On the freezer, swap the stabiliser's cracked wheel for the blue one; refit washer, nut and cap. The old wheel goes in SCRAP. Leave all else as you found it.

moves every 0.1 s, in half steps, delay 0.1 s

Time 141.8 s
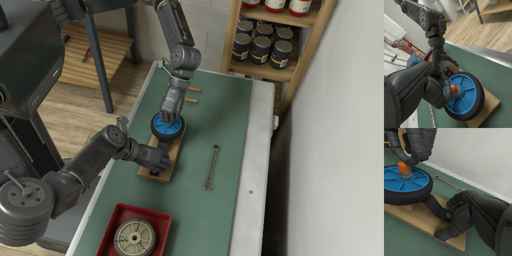C552 R483712380508593536598499478065t513501605i518578605m504578605r489579602l477580590e434640304 L493694405500600500538500593000t514466589i516458590m506464560r491467554l482467549e475632491

Ll501500498
Lm500500497r500500498l500500498
Rr497496501 Lr500500498l500500498
Lm500500497r500500498
L500522500t506474477i507525476
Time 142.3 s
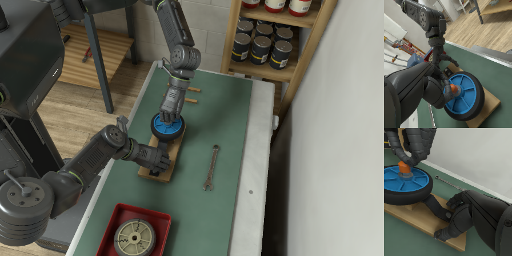C552 R483712380509593536598499478065t513501605i518578605m504578605r489579602l477580590e434640304 L493694405500600499538501593000t515465589i516457589m506464556r492467550l482467545e475632491

L500514500t504481486i504518485m500500501r500499500
L500506500t501497498i500501498r500500502l500500502
L500500500t500511502i498487502m500501506r500499504l500500503
Rr497496501 L498496501t500513503i498485502m500500504l500501503
Lt499514504r500499503l500500501
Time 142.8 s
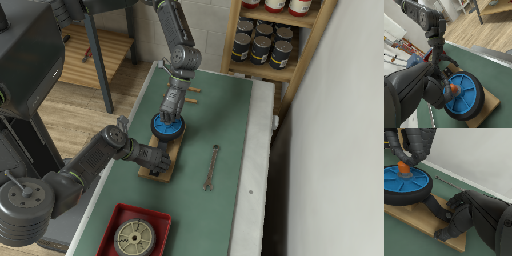C552 R484712380508593536598499478065t513501605i518578605m504578605r490578602l477580590e434640304 L493694405500600500538500593000t515466588i516455589m506464557r492467552l482467547e475632491

Lt499511502m500499503r500500502l500500501
L498502501t500504500l501500501
Rr497498501 L499508498t500500499r500500501
L499512498l500500501
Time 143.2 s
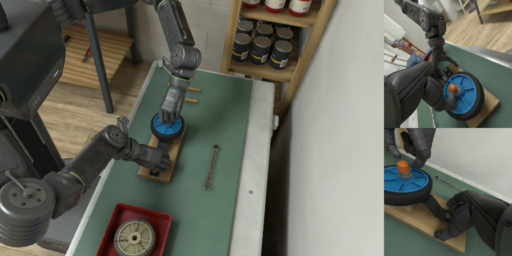C552 R484712380508593536598499478065t513501605i518578605m504578605r490578602l477580590e434640304 L493694405500600500538500593015t514481591i514443591m506463562r492466555l482468549e475632491

L499514498
L498512501t500499500
L498510501
hold
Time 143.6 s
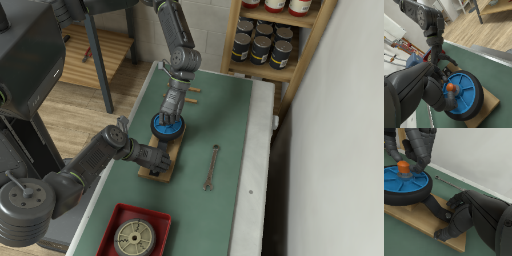C552 R484712380508593536598500478065t513501605i518578605m504578605r490578602l477580590e434640304 L493696405500600500538500593014t514479590i514442591m506463562r492466555l482468549e475633491

hold
hold
Lt500498500i500502500
Lt500495500i500505500
hold
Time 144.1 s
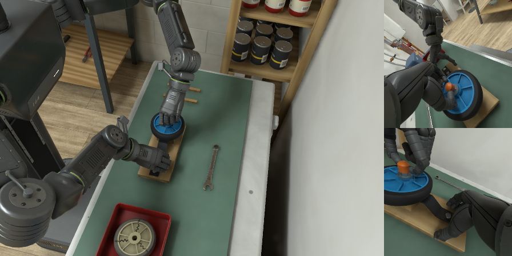C552 R484712380508593536598500478065t513501605i518578605m504578605r490578602l477580590e434640304 L493697405500600500538500593012t514478591i514444591m506463562r492466555l482468550e475633491

Lt500499500i500505500
L499500498t500502499i500505500
hold
Lt500498499i500501499
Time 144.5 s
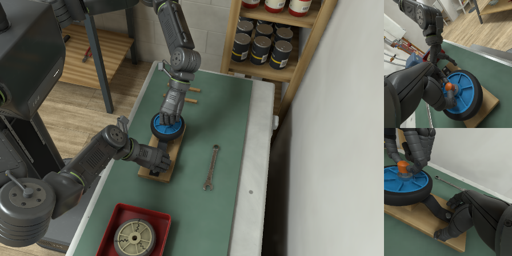C552 R484712380508593536598500478065t513501605i518578605m504578605r490578602l477580590e434640304 L493697405500600500538500593009t514477590i515449592m506463562r492466555l482468550e475633491

Rr496498501 L500498500t501495499i501503498m500500497r500500498l501499499
Lt501497499i501502498l501499498
Lt501497499i501503499r500500497
Lt500497499i500504499m500500497l500500498
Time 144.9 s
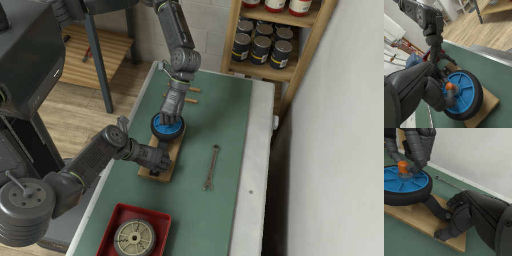C552 R484712380508593536598500478065t513501605i518578605m504578605r489578602l477580590e434640304 L493697405500600500538500593007t514476590i515449591m506463560r492466554l482467548e475633491

Lr500500498l500500498
Lt500497499m500500497r500500498
Lt500496499i501504498m500500497r500500498l500499498
R497502499 Lt500498499i500502499m500500499r500500499l500500499
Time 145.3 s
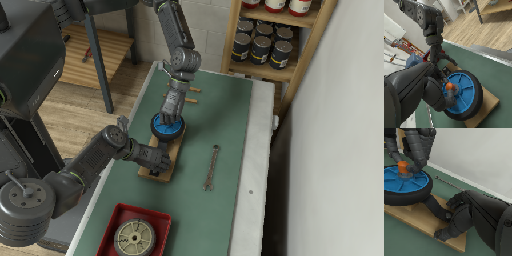C552 R484712380508593536598500478065t513501605i518578605m504578605r489578602l477580590e434640304 L493696405500600500538500593007t514475591i515449592m506463557r492466551l482467546e475633491

R497488499r497499501 Lt500500499i500501500m500500502r500500501l500500501
R496472497 Lt500501500i500499500m500500502
R494458496 L497498499t500502500i500498500
R489448492498500501500r501500500 L496484500t500503500i500497500
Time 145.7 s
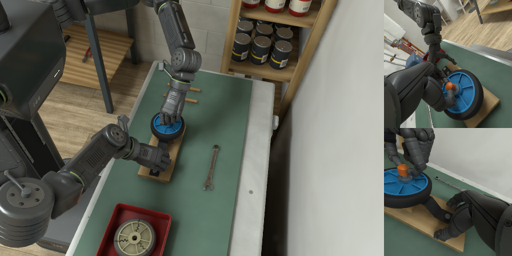C552 R484709379507593537598501478065t513501605i518578605m504578605r487578603l476580590e433639304 L493697405500600500538500593008t514476590i515448592m506463557r492466552l482467546e475633491

R484442485494500501500r501501499 L496458502t500503500i500497500e496476502
R478438477487500502500r502501499 L495436509500494500500t499508500i499491499m500500502r500500502l500500501
R472434469483500502500e472438489 L491428527500484500500t497513501i498486499m500500503l500501502
R467432463479498503500 L485430547500472500500t497509500m500500504
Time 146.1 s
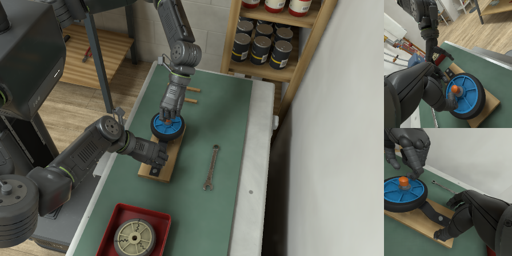C552 R481700376506594533598501478065t513501605i518578605m504578605r488579602l477580590e430632302 L493689406500600500536500593018t514483591i514441592m506463558r492466553l482467547e474630492

R462430458479498503500r501500500 L481436567500462500500t499504500r500500502l500500501
R463436460479498503500 L477442573500458500500t501500499l501500501
R468446466481500502500 L477448571500458500500l501500501e440466578
R477462476486500502500 L482462555501466502500l500500501
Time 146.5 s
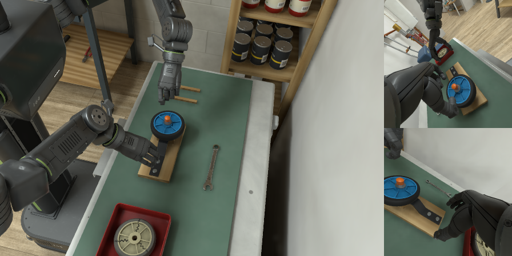C552 R475688369505598522598500479065t513501605i518578605m504578605r489579602l477580590e423622299 L490679416501600500515500599029t513489591i513432591m506463562r492466555l482467549e467623504

R487478486 L489478532l500500501
L495492513501492502500
hold
L500498500500500500500m499500501
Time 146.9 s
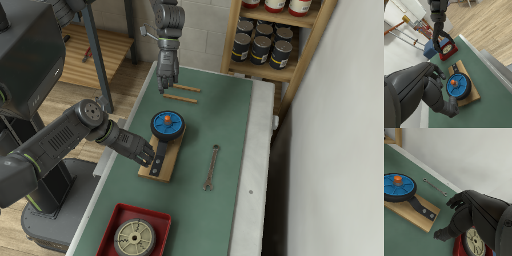C552 R473685367504598517598500479065t513501605i518578605m504578605r490579602l477580590e420618298 L488675422500600500503500600029t513489590i513432591m506463562r492466555l482467550e460620511

L497498499
hold
hold
L496500500
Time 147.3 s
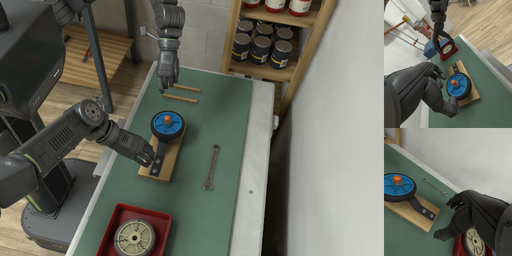C552 R473685367504598517598500479065t513501605i518578605m504578605r490579602l477580590e420618298 L488675422500600500503500600029t513489590i513432591m505463563r492466555l482467550e460620511

hold
L496498502
L496498502
hold
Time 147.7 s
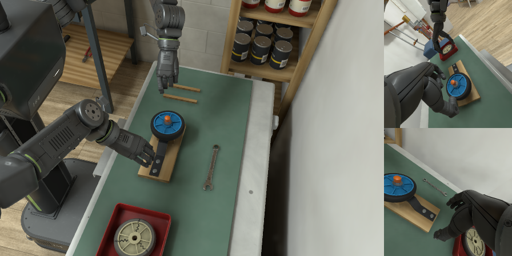C552 R473685367504598517598500479065t513501605i518578605m504578605r490579602l477580590e420618298 L488675422500600500503500600029t513489590i513432591m505463563r492466555l482467550e460620512

hold
hold
hold
hold
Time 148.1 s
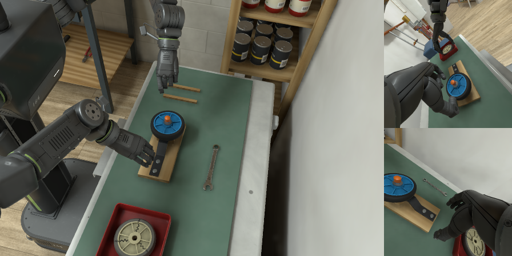C552 R473685367504598517598500479065t513501605i518578605m504578605r490579602l477580590e420618298 L488675422500600500503500600029t513489590i513432591m505463563r492466555l482467550e460620512

done
